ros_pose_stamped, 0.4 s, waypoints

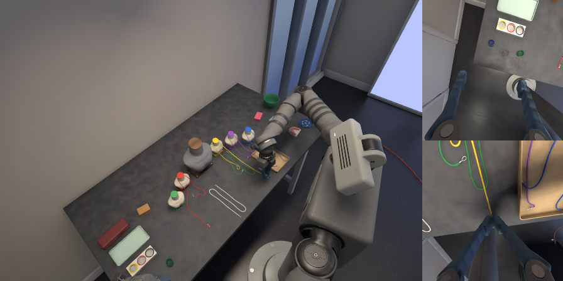R 313 -191 892, -14 4 -99, -26 -97 0, 0. L 451 544 1068, 17 -2 -98, -15 -99 0, 124. Camera 158 538 1999, 37 -55 -75, -87 -49 -7
right_pose: {position: {x: 0.3135, y: -0.1908, z: 0.8922}, orientation: {x: -0.989, y: 0.129, z: 0.072, w: 0.011}}
right_gripper: {position: 0.0000}
left_pose: {position: {x: 0.4512, y: 0.5444, z: 1.0679}, orientation: {x: 0.993, y: -0.077, z: 0.088, w: 0.005}}
left_gripper: {position: 0.1240}

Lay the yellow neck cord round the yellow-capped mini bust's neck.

right_pose: {position: {x: 0.3147, y: -0.1916, z: 0.8914}, orientation: {x: -0.989, y: 0.129, z: 0.066, w: 0.010}}
left_pose: {position: {x: 0.4510, y: 0.5445, z: 1.0679}, orientation: {x: 0.993, y: -0.077, z: 0.088, w: 0.005}}
